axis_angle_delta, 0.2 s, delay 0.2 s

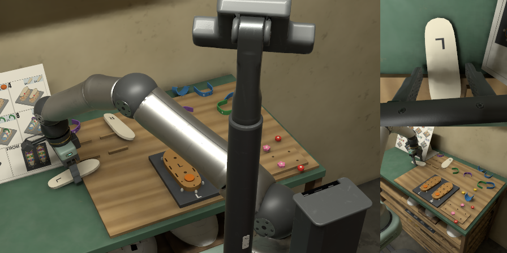R 596 306 28, 0 -15 -99, 100 9 -1, 65. Base. Camera -688 532 1141, 72 -33 -61, -42 -91 -1

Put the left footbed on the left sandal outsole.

position: 0.0 0.0 0.0; rotation: 0.00 -0.02 1.00 0.5; gripper: 3.8
